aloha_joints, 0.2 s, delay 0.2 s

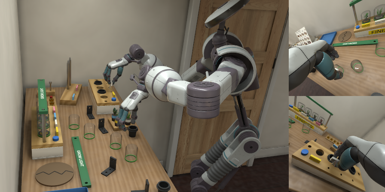R joints 50 28 -16 119 36 -83 9, 719 -157 1011, 20 9 -97, 89 40 22, 5, tips 22 45 153, 34 69 155, 9 71 154. L joints 127 75 -113 139 56 -104 126, 510 384 1020, 0 0 -100, -45 -89 0, 61, tips 21 -18 154, 33 -99 155, 9 -99 155. Torso joints 482. Base. Camera 327 1684 1732, 8 -92 -39, -99 -13 9
[2.213, 1.309, -1.967, 2.427, 0.975, -1.808, 2.198, 0.51, 0.021, -0.018, 0.154, 0.033, -0.099, 0.155, 0.009, -0.099, 0.155, 0.879, 0.492, -0.281, 2.079, 0.633, -1.445, 0.161, 0.04, 0.022, 0.045, 0.153, 0.034, 0.069, 0.155, 0.009, 0.071, 0.154, 0.482, 0.000, 0.000, 0.000]

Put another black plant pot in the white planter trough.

[2.189, 1.576, -1.941, 2.470, 0.894, -1.808, 2.073, 0.51, 0.021, -0.017, 0.154, 0.033, -0.099, 0.155, 0.009, -0.099, 0.155, 0.862, 0.493, -0.286, 2.085, 0.631, -1.441, 0.163, 0.00, 0.023, 0.053, 0.151, 0.033, 0.064, 0.153, 0.009, 0.067, 0.153, 0.481, 0.000, 0.000, 0.000]
